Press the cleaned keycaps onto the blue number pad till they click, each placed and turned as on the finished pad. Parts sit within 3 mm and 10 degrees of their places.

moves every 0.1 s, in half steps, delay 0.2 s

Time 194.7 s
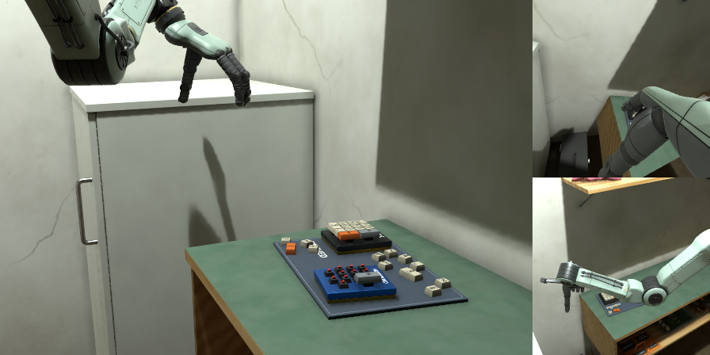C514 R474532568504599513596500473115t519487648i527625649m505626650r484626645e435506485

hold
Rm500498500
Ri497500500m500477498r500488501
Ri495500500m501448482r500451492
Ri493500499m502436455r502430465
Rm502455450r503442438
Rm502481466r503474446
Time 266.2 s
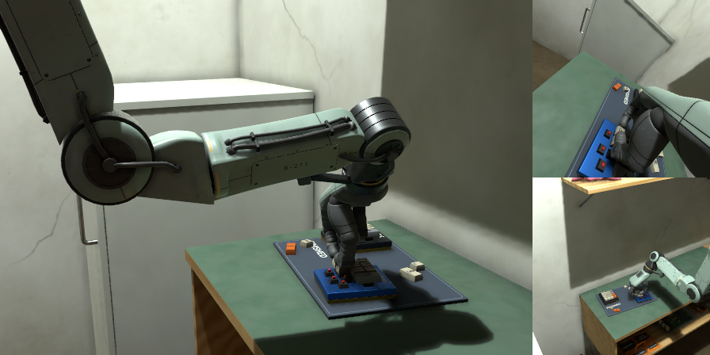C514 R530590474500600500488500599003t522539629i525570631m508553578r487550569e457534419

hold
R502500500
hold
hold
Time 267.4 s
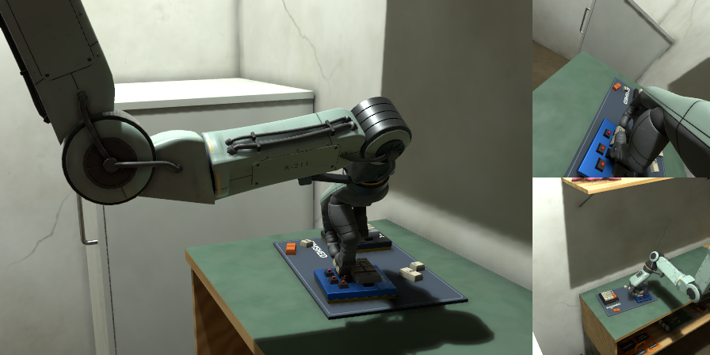C514 R530590474500600500488500599003t523539629i524570631m508553578r487550569e457534419

Rt500498500i500501500
Rt500498500i500502500
Rt500496500i500503500
Rt500497500
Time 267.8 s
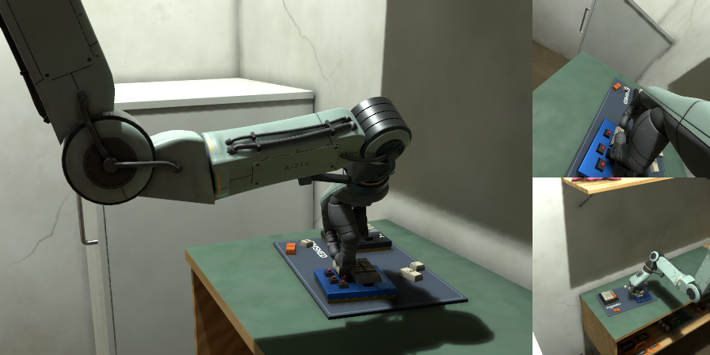C514 R530590474500600500488500599006t522537629i525572631m508553578r487550569e457534419

hold
Ri500502500m500500502r500499502
hold
Rr500500501
R500498498
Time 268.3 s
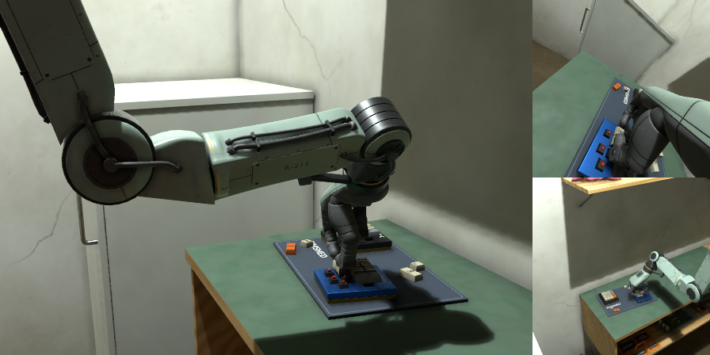C514 R530590474500600500488500599010t522535629i525575631m508553580r487549571e457534419

R506492499500498500500
R516482502500494498500t500501500i499500500m500499504r500499503
R539474507501486496500t500502500m500499506r500499506
R563472511501478494500t500499500i499503499m500500507r500499507
R580484510502472492500t500495500i499506499m500500505
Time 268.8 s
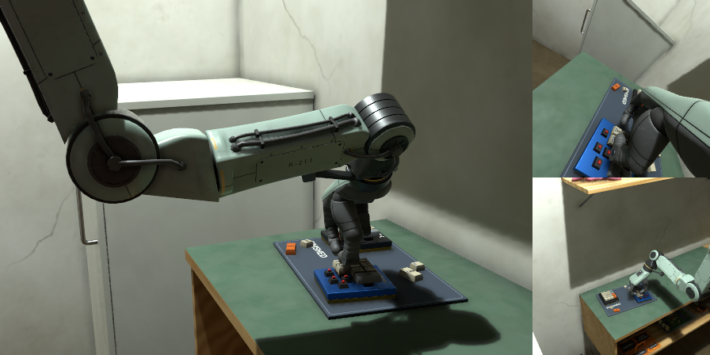C514 R533587474501600501485500599009t522535629i524575631m508552582r487549572e462532420

R582498511502472490500t500492500i499509500r500500503
R571510511502476492500t500493500i499507500m500500502
R556522507501480494500
R548528505501484494500r500500501
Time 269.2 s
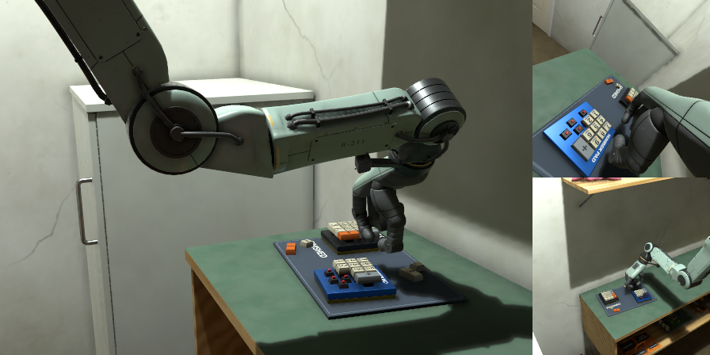C514 R552586476507600503463500593020t522529629i523584631m508552589r487549579e481523425

R538530505501486494500
R526530504501490496500
R512524501
R504510501500500498500
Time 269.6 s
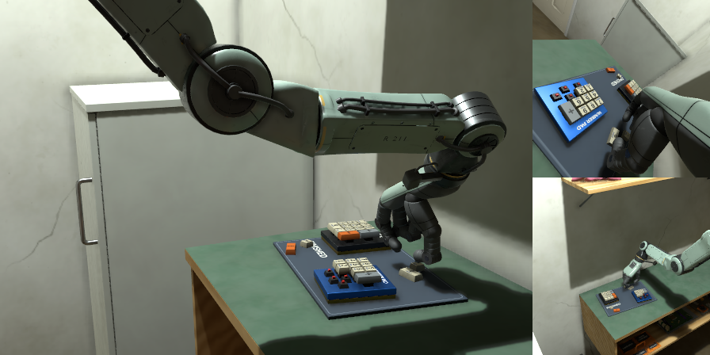C514 R561593478509599505453500588022t522527629i522585630m508552590r487549580e494513428

hold
hold
hold
R496508501
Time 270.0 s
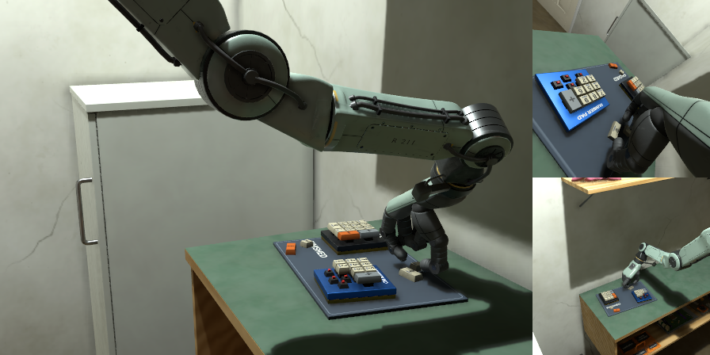C514 R561594478510599505453500588022t522527629i522585630m508552590r487549580e495513428

R491514502
R491516502
R496514501
R500510500
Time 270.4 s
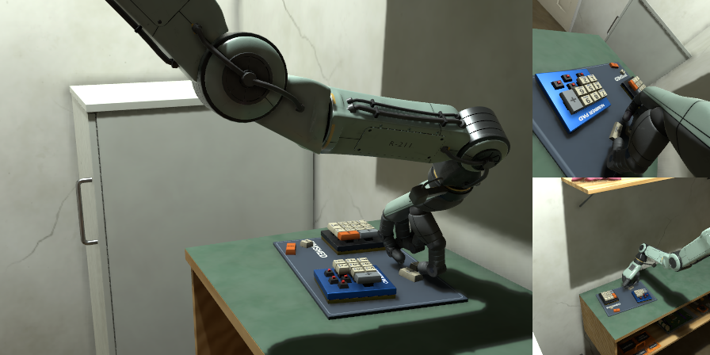C514 R560596478510599505453500588022t522527629i522585630m508552590r487549580e494513428

R502506500
hold
hold
Rt500502500i500498500
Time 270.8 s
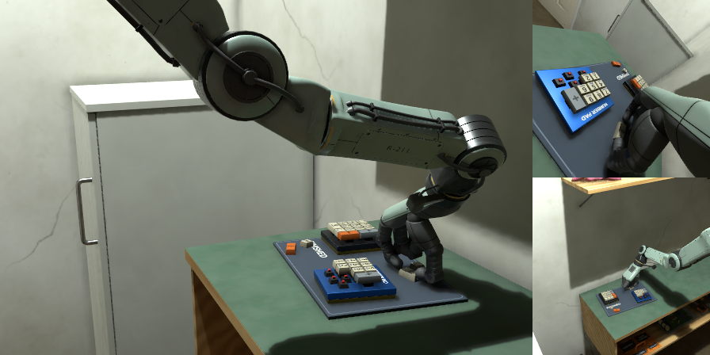C514 R560598478510599505453500588022t522527629i522585630m508552590r487549580e495513429

Rt500505500i501495500
hold
Ri501495500
Rt500498500i500499500
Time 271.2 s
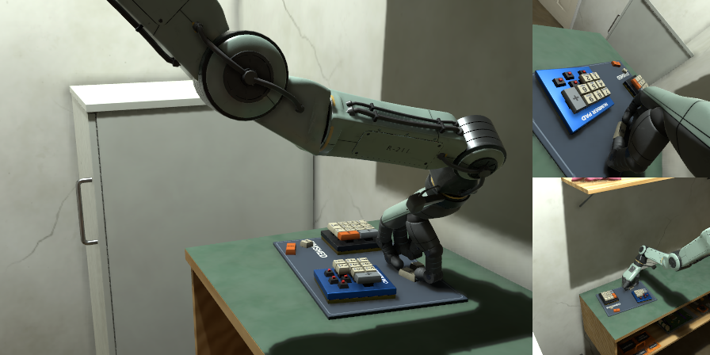C514 R560598478510599505453500588017t522531629i523581630m508552590r487549580e495513429

Rt500500499i500497499m500500498r500500498
Rt500502499m500499496r500500496
Rt500504499i500496499
Rm500500496r500500496
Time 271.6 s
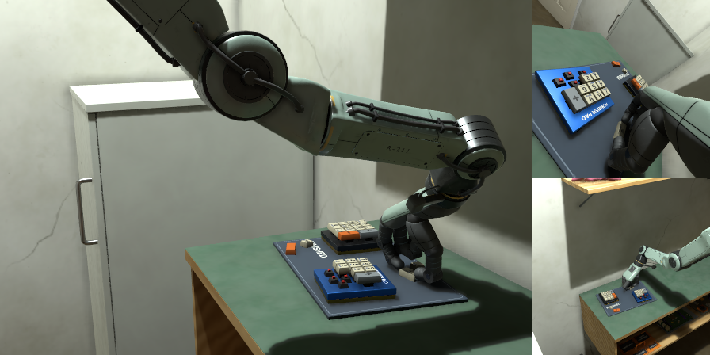C514 R560598478510599505453500588017t522530629i523580630m508552587r487549577e495513429

Rm500500496r500500497
Rm500500496r500500497
R498498500m500500496r500500497
R492486498500502500500
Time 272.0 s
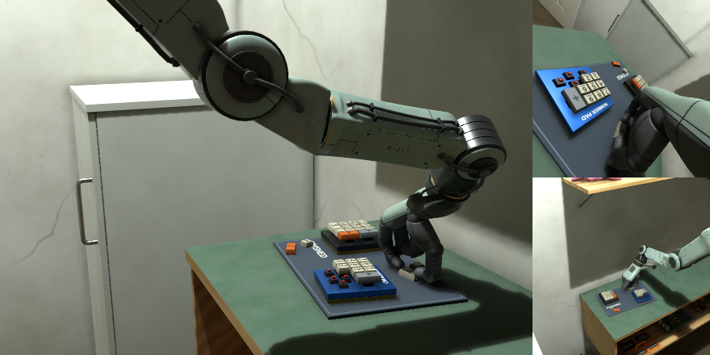C514 R560598478510599505453500588016t522531629i523580631m508552582r487549573e495513429

R484470496500504500500i501495498m500501497r500501497
R473464494500508500500
R463466491500512500500
R461470491502512500500m500501499r499501499
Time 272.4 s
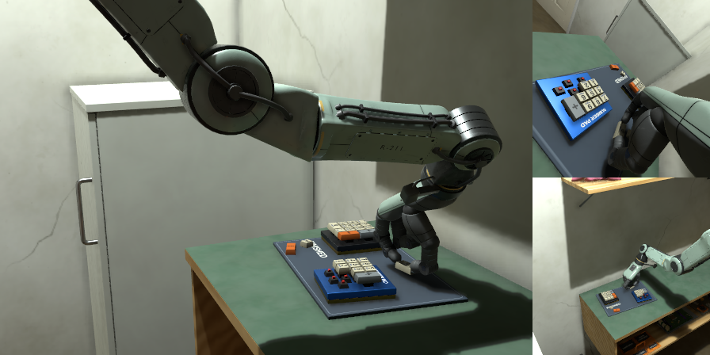C514 R555592477511599505457500590017t522531629i523580631m508553578r487550570e487519427

R461470491502512500500
R449476488500516502500
R435486487500520502500
R427490485500522500500
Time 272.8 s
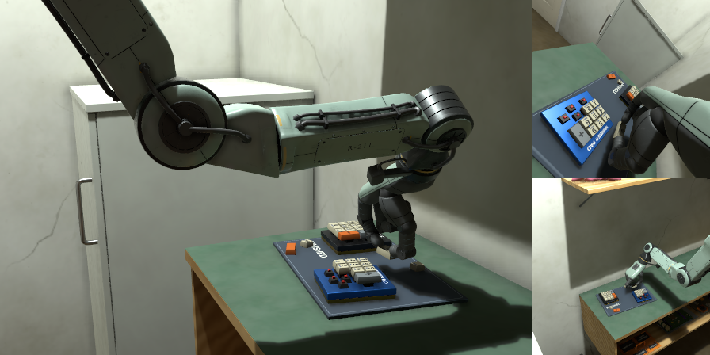C514 R547586475511599504466500594017t522531629i523580631m508554578r486551569e473528423

R424498482500524500500
R422512482500526502500
R440518486500520502500
R467514492500510500500
